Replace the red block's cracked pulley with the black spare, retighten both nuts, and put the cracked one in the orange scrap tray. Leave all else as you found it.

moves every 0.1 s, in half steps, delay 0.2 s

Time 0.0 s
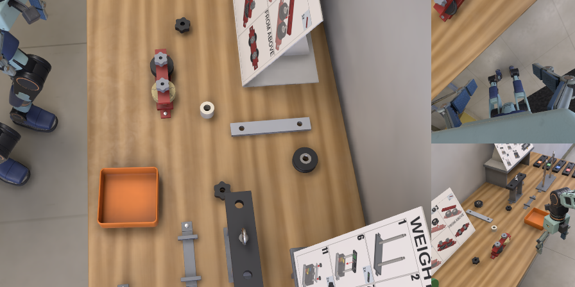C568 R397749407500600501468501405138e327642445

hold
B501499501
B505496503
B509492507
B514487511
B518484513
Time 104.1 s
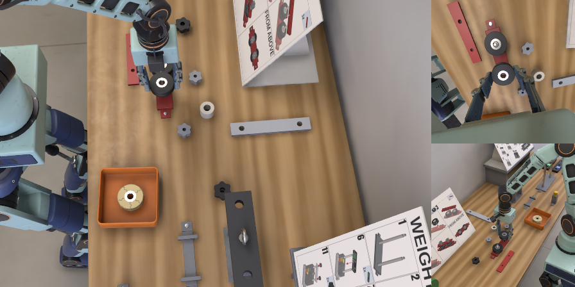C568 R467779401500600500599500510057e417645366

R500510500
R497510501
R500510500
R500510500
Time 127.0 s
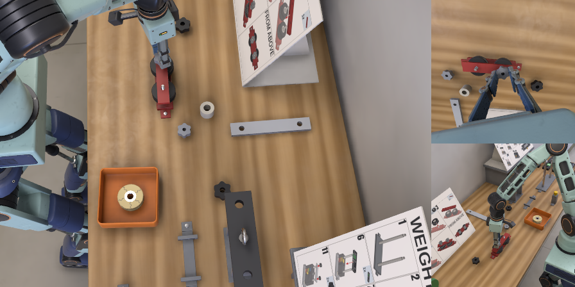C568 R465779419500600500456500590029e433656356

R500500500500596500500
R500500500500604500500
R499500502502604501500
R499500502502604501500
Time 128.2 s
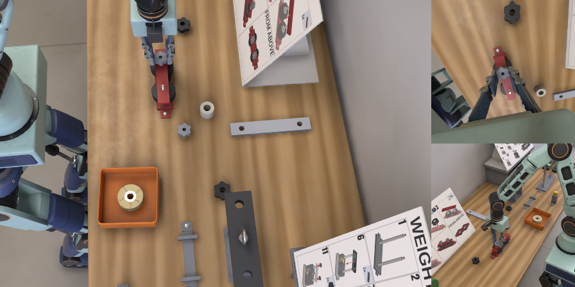C568 R465779419499600499600501498029e421647375

R503500507502604497500
R504502505502606497500
R504502505501606498500
R505502503499604497500
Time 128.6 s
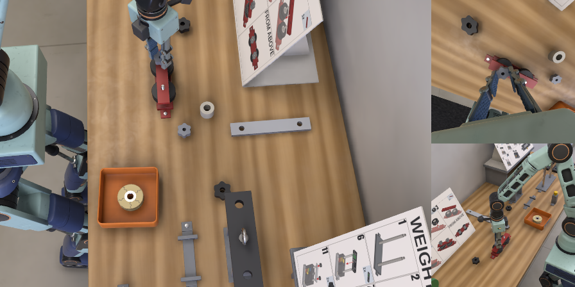C568 R465779419499600500568500427029e418646380

R505502503500604496500
R505502503499604497500
R506502501499606497500
R504502500499606497500e495498508
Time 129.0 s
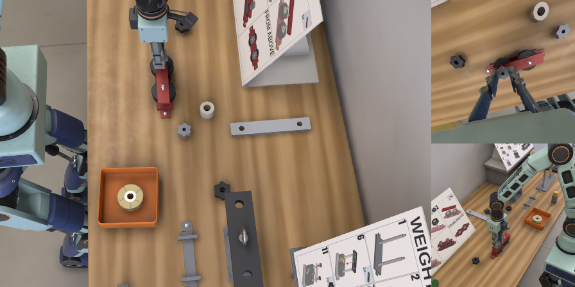C568 R465779419499600500494500400029e416645383

R504502500499604497500
R504502498499604497500
R504502498498606499500
R504502498498606499500
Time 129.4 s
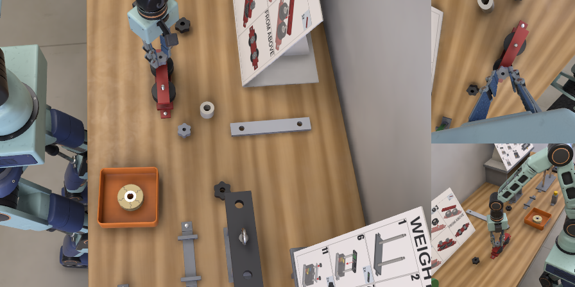C568 R465779420499600500424500435029e415645386

R502502497498582499500
R501502498498536499500
R499502497498508499500
hold
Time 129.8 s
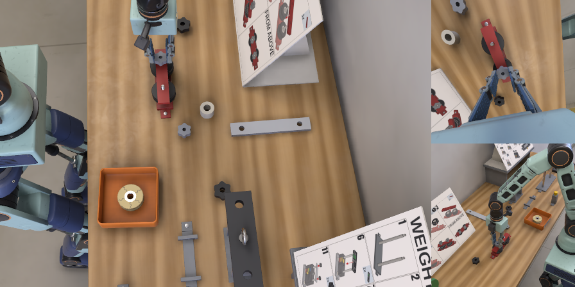C568 R465779420499600501400499504029e414645389

hold
R499502497498498499514
R499502497498492499500
R499502497498474499500
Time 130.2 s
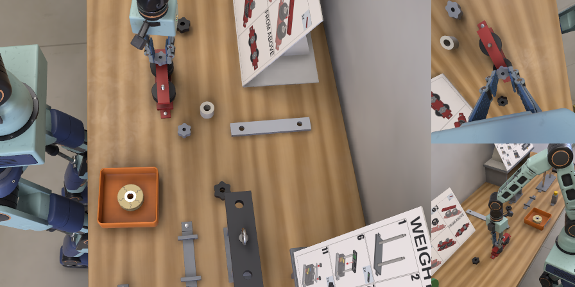C568 R465779420499600500400499507029e413645389

R500500500500452500500
R500500500500428500500
R500500500498410499500
R500500500500400500500
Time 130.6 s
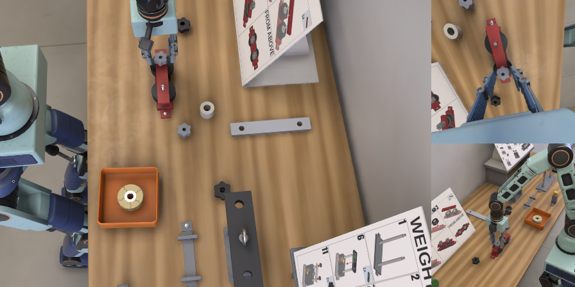C568 R465779419500600500402500481043e414645388

R500500500500398500500
R501500498500400500500
R500500500500402500500
R500500500500400500500
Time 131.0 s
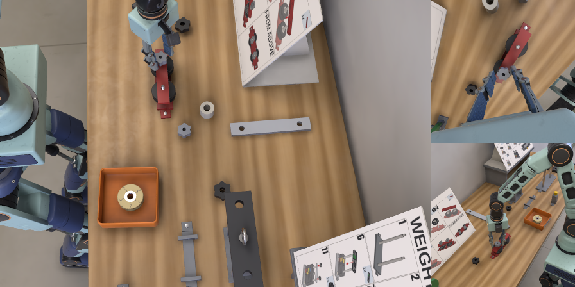C568 R465779419500600500443500418043e415645386

R500500500498398499500e512502481
R500500500497402501500
R502500501499400502500
R502500501500400500500
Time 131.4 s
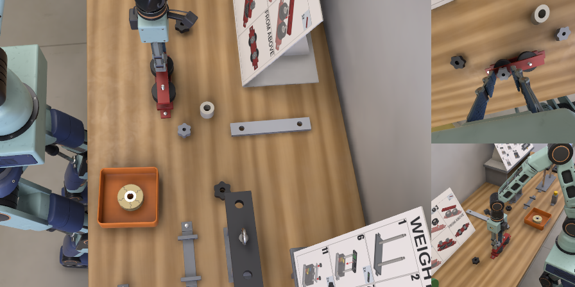C568 R465779419500600500516500401043e417645383

R500500500500398500500
R500500500500400500500
R500500500500400500500
R500500500499402502500
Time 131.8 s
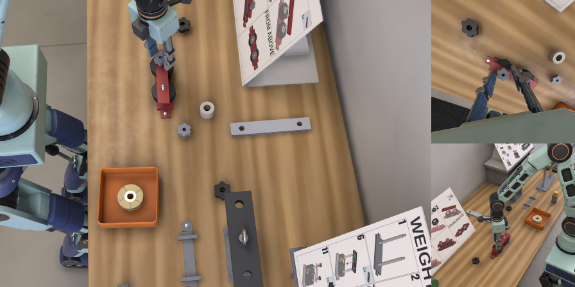C568 R465779419500600500580500440043e419646379

R500500500497400501500
R500500500498400499500
R500500500500400500500
R501500498500398500500e520512468
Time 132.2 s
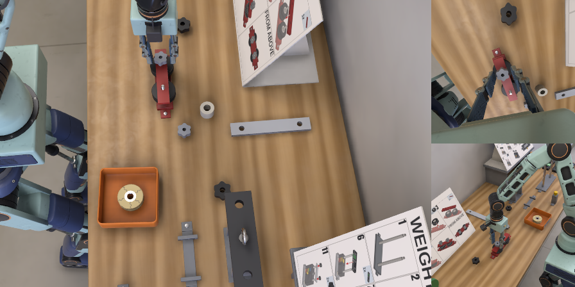C568 R465779419500600499599500512043e422647375

R501500498500400500500
R500500500500398500500
R501500503500402500500
R500500500497402501500
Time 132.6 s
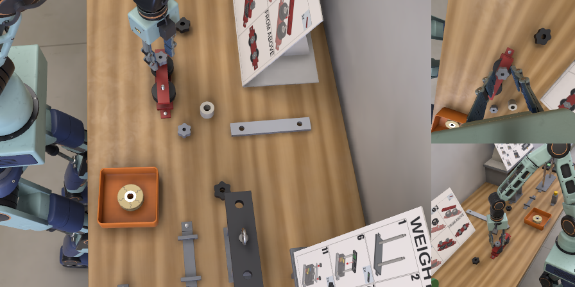C568 R465779419500600500562500579043e425649369

R501500498498398499500
R500500500500400500500
R500500500500406500500
R502500501500444500500
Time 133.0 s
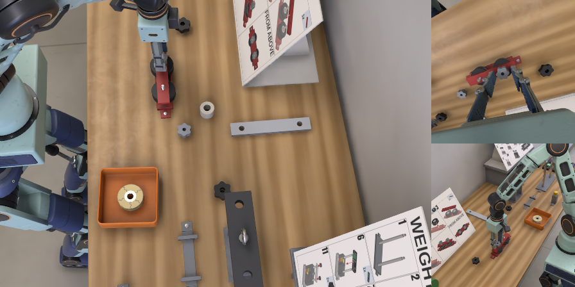C568 R465779419500600500490500599043e430652362

R500500500500482500500
hold
hold
R500500500500500500479
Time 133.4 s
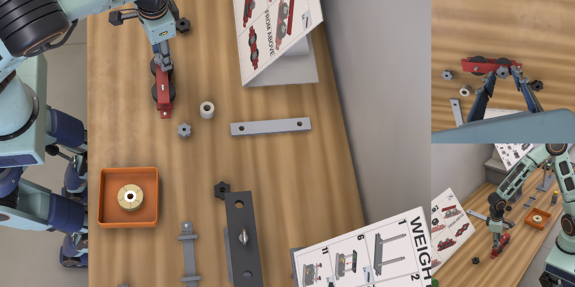C568 R465779419500600500456500590043e433656357

hold
hold
hold
hold
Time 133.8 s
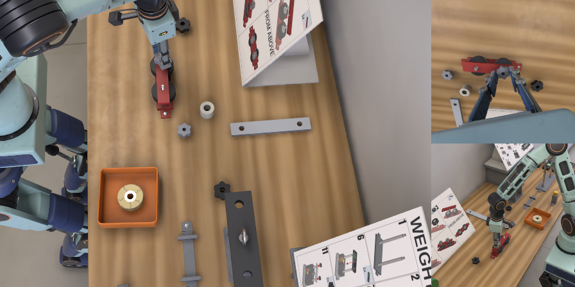C568 R465779419500600500456500590029e433655357

hold
R500500500500508500500
R500502500500546500490
R500502500500586500500
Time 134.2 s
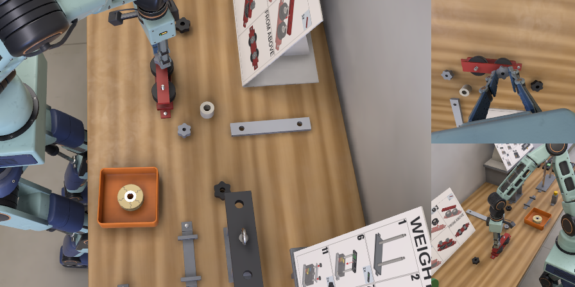C568 R465779419500600500456500590029e433655357

R500502500500602500500
R499502502502604501500
R499502502502604501500
R498502503502604501500
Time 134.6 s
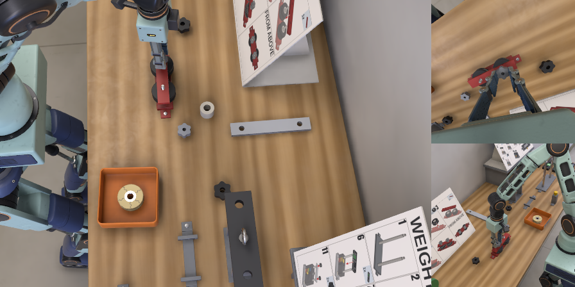C568 R466779419500600500518500598029e429652363

R498502503503604499500
R500502504503604499500
R500502504503604499500
R499502506501604498500
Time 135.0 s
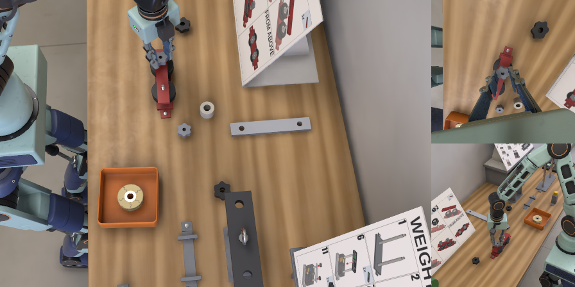C568 R465779419500600499584501554029e424648371

R500502507501606498500
R501502506503604499500
R503502507502606497500
R503502507502606497500
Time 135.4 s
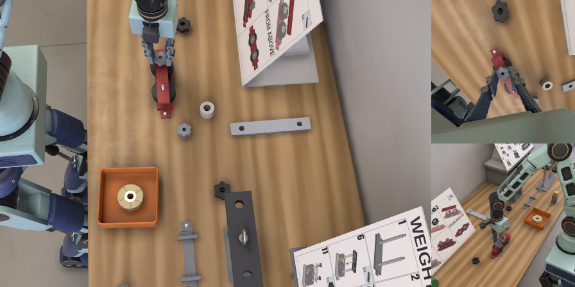C568 R465779419499600499598501478029e421647376

R503502507502604497500
R504502505502606497500
R504502505502606497500
R505502503499602497500e495500511
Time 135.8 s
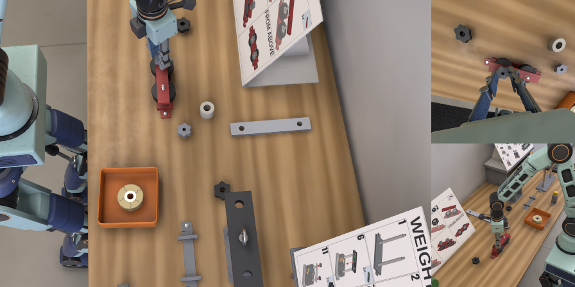C568 R465779419499600500551500414029e418646381

R505504503499602497500
R506504501499606497500
R506504501499606497500
R504504500499604497500
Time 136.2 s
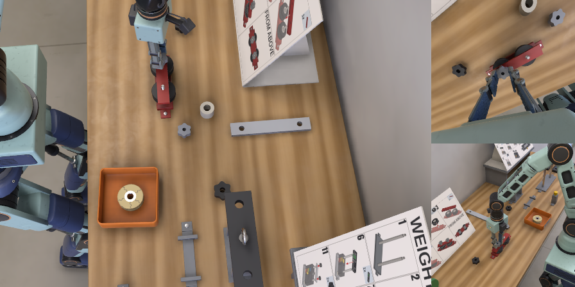C568 R465779419499600500474500403029e417645383

R506504499499606497500
R504504498498606499500
R504504498498604499500
R502504497498598499500
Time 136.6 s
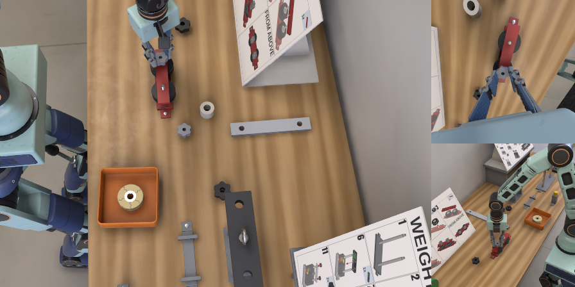C568 R465779420499600501412499452029e415645387

R502504497498562499500
hold
hold
hold
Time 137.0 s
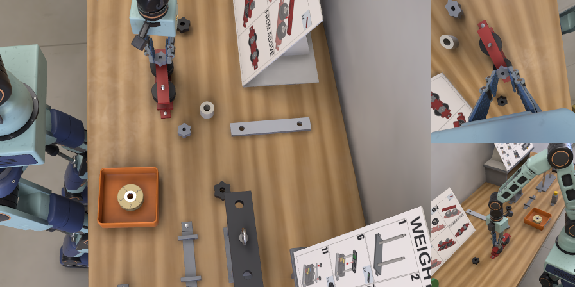C568 R465779420499600501400499507029e413645389

R500500500500500500500
hold
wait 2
R501502498498496499514
R499502497498490499500
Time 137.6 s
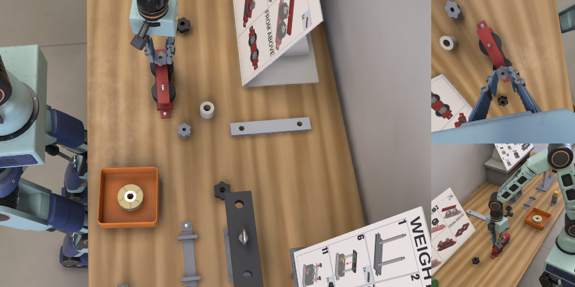C568 R465779420499600501400499508029e413645389

R499502497498474499500
R498502499500454500500
R500500500499428502500
R501500498499410502500
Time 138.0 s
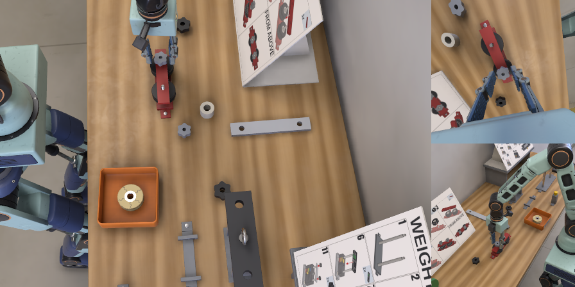C568 R465779419500600500400500498043e413645389

R500500500500402500500
R500500500500400500500
R500500500500398500500
R500500500500398500500
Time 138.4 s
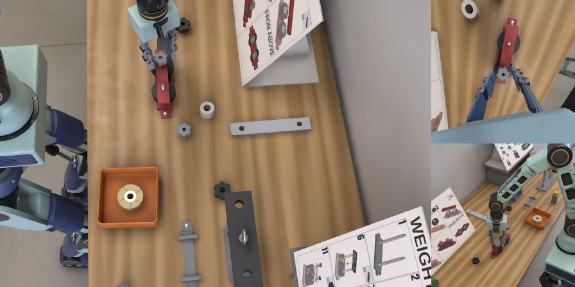C568 R465779419500600500421500439043e415645387

R500500500500400500500
R500500500500400500500
R500500500499398502500
R500500500499400502500
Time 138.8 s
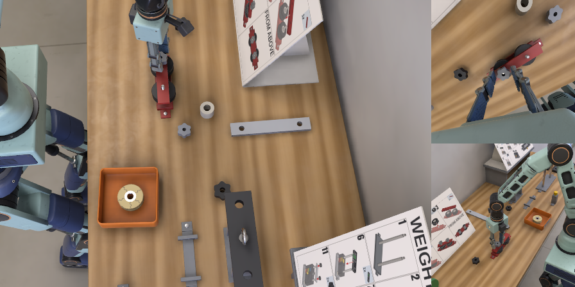C568 R465779419500600500486500401043e416645384

R502500501500400500500
R501500498500400500500e513504480
R500500500500400500500
R502500501500400500500
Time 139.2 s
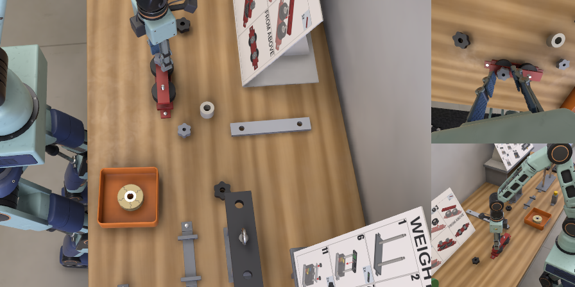C568 R465779419500600500559500419043e418646381

R500500500500400500500
R500500500498398499500
R498500499498398499500
R500500500499400502500
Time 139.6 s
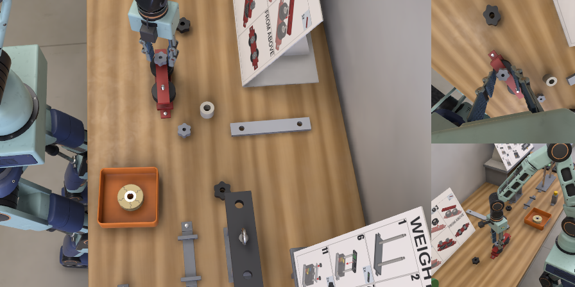C568 R465779419500600500599500483043e420647377

R501500498499400502500e521510470
R502502501500400500500
R500500500500400500500
R500500500500400500500
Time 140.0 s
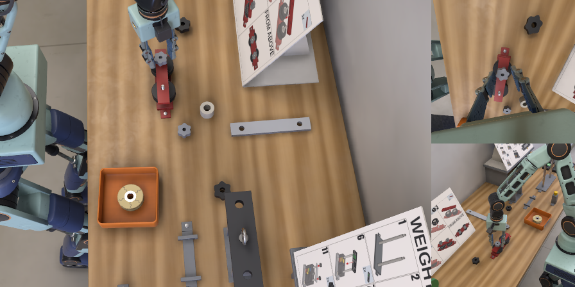C568 R465779419500600500582501557043e424648372

R500500500500400500500
R500500500500400500500
R502500501500400500500
R503500499498408499500
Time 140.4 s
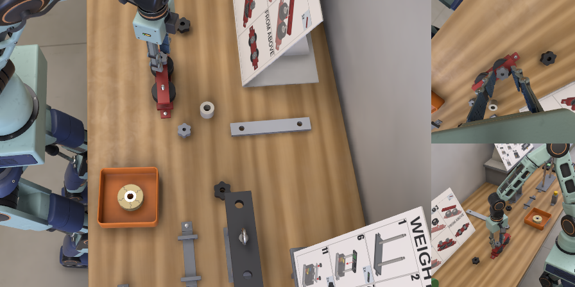C568 R465779419500600500529500596043e428651365

R500500500498442499500e518516476
hold
hold
R500500500500500500500
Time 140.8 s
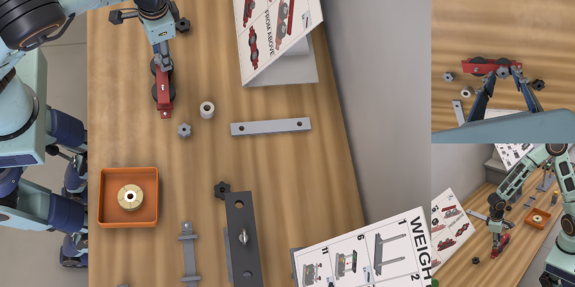C568 R465779419500600500457500590043e433655359

hold
R500500500500500500479
hold
hold
hold
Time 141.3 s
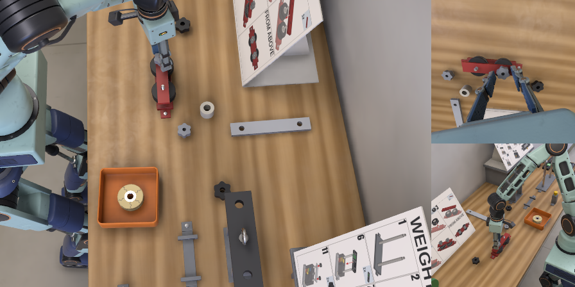C568 R465779419500600500456500590043e433655358

hold
hold
R500500500500508500500
R500500500502546501490
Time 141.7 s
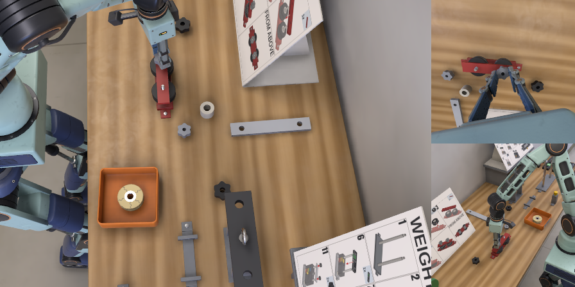C568 R465779419500600500456500590029e433655358

R500500500502584501500
R500502500502600501500
R499502502502604501500
R499502502503606499500
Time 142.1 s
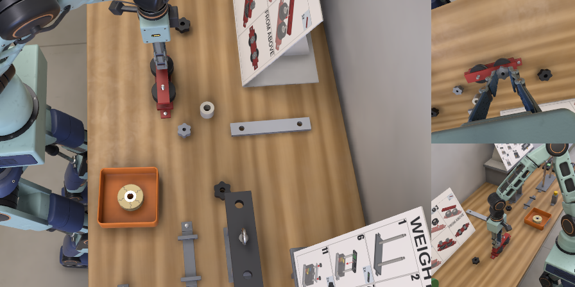C568 R465779419500600500498500600029e430653362

R499502502503604499500
R498502503503604499500
R500502504503606499500
R500502504503606499500
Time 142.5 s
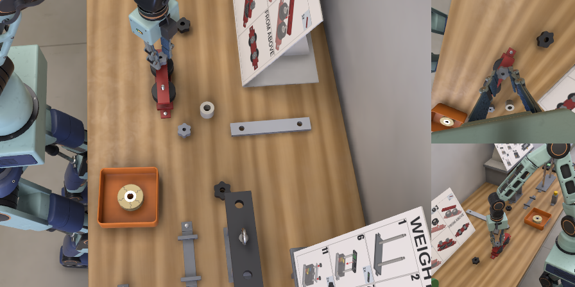C568 R465779419499600499571501571029e425649370

R500502504501604498500
R501502506501604498500
R501502506501606498500
R501502506501606498500
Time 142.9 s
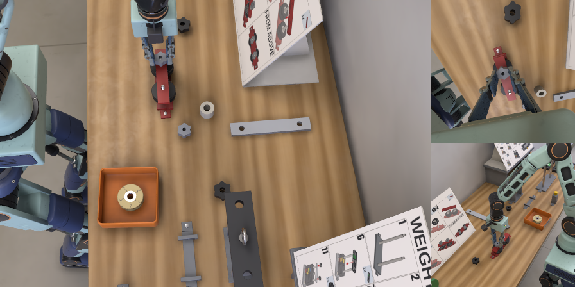C568 R465779419499600499600501498029e422647375

R501500506501606498500
R504500505501604498500
R504500505501606498500
R504500505499604497500
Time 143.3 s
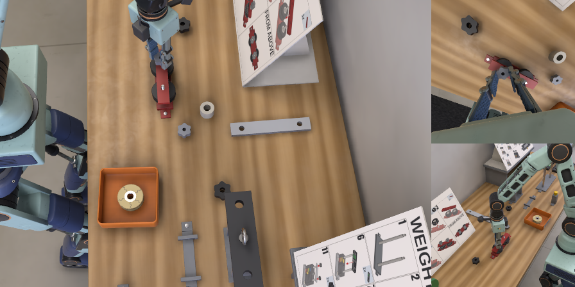C568 R465779419499600500567501426029e419646380

R505500503499606497500
R505500503499606497500
R503500502499604497500
R504500500499604497500
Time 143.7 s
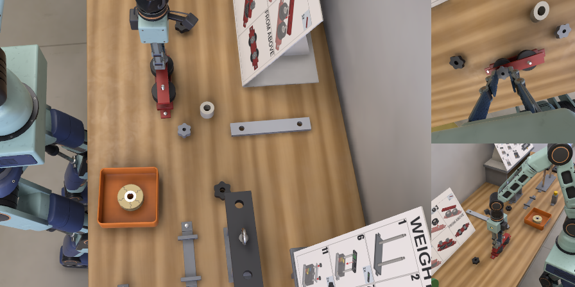C568 R465779419499600500493500400029e417645384

R504500500499604497500
R504500500498604499500
R503500499498606499500
R503500499498606499500
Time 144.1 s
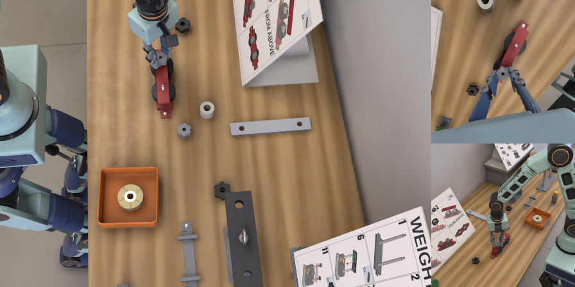C568 R465779420499600501424500435029e415645387

R501500498498598499500
R501500498498560499500
hold
R499500497498502499500
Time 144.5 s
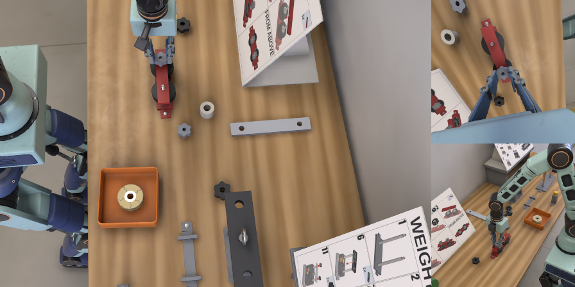C568 R465779420500600501400500504029e413645390

hold
R499500497498500499514
R499500497498498499500
R499500497498492499500
R499500497498474499500
R499500497498452499500e507500488
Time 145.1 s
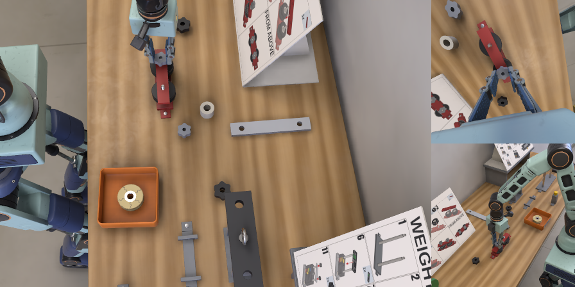C568 R465779420500600501400500507029e413645390

R500500500500426500500
R500500500500408500500
R500500500498400499500
R500500500498402499500
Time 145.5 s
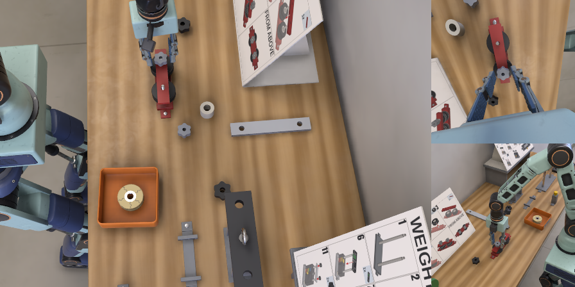C568 R465779419500600500404500472043e414645388

R500500500500398500500
R500500500499400502500
R500500500500400500500
R502500501500402500500
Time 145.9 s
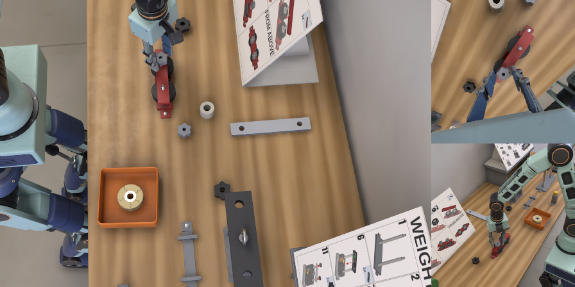C568 R465779419500600500450500413043e415645386

R501500498500400500500
R500500500500398500500
R500500500500398500500
R500500500498400499500
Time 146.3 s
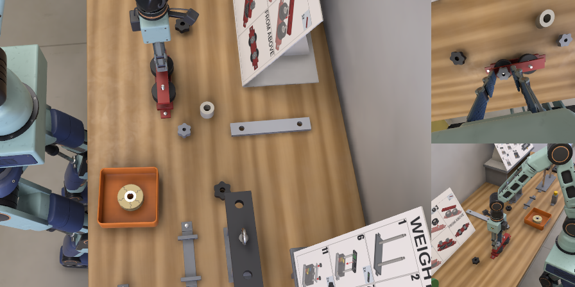C568 R465779419500600500524500403043e417645383

R500500500498402499500
R500500500499400502500
R500500500499398502500e518508476
R502500501500400500500
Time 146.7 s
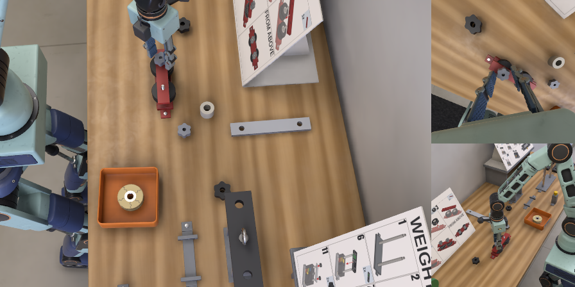C568 R465779419500600500585500447043e419646380

R501500498500400500500
R500500500500400500500
R500502500500400500500
R500502500500400500500
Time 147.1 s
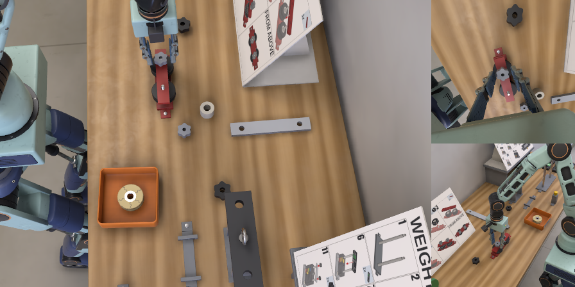C568 R465779419500600500599500513043e422647374

R500500500500400500500
R500500500498400499500
R500500500498400499500e522516464
R500500500500398500500
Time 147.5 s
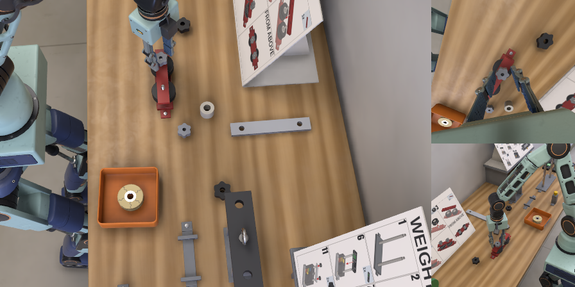C568 R465779419499600500554500584043e426649369

R503500499500402500500
R500500500500410500500
R500500500500444500500
hold
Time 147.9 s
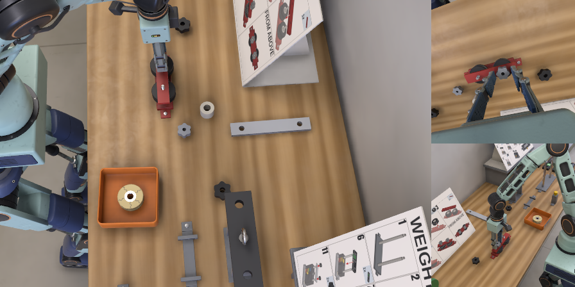C568 R465779419500600500480500598043e431653361

R499500502500498500500
hold
R500500500500500500460
R500500500500500500460
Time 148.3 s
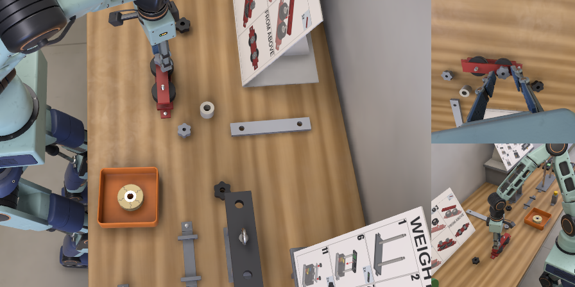C568 R465779419500600500456500590043e432655358

R500500500500500500460
R500500500500502500463
hold
R500500500500500500500
